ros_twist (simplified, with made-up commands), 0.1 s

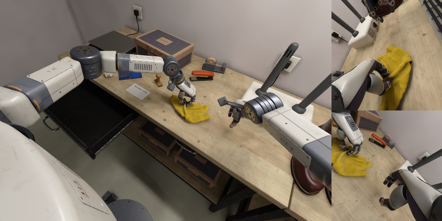R 640 -190 1006, 0 0 -100, 94 35 0, 39, tips 15 20 125, 24 74 125, 6 74 125, -10 40 66, -21 39 60. L 660 47 926, -5 8 -100, -49 87 9, 2, tips 16 -42 121, 23 -58 124, 6 -59 123, -10 -41 62, -21 -40 56. Base. Camera 166 -186 1510, 52 37 -77, 61 -79 3

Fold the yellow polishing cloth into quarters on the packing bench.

right_twist: {linear: {x: 0.000, y: 0.000, z: 0.000}, angular: {x: 0.00, y: 0.00, z: 0.00}}
right_gripper: {position: 0.039}
right_thumb: {thumb_x: 0.000, thumb_y: 0.000, thumb_z: 0.000}
right_index: {index_x: 0.000, index_y: 0.000, index_z: 0.000}
right_middle: {middle_x: 0.000, middle_y: 0.000, middle_z: 0.000}
right_ring: {ring_x: 0.000, ring_y: 0.000, ring_z: 0.000}
right_little: {little_x: 0.000, little_y: 0.000, little_z: 0.000}
left_twist: {linear: {x: 0.000, y: 0.000, z: 0.000}, angular: {x: 0.00, y: 0.00, z: 0.00}}
left_gripper: {position: 0.001}
left_thumb: {thumb_x: -0.001, thumb_y: 0.026, thumb_z: 0.015}
left_index: {index_x: 0.000, index_y: 0.000, index_z: 0.000}
left_middle: {middle_x: -0.010, middle_y: -0.015, middle_z: -0.001}
left_ring: {ring_x: 0.001, ring_y: 0.000, ring_z: -0.016}
left_little: {little_x: 0.000, little_y: 0.000, little_z: 0.000}
cmd_vel: {linear: {x: 0.000, y: 0.000}, angular: {z: 0.00}}
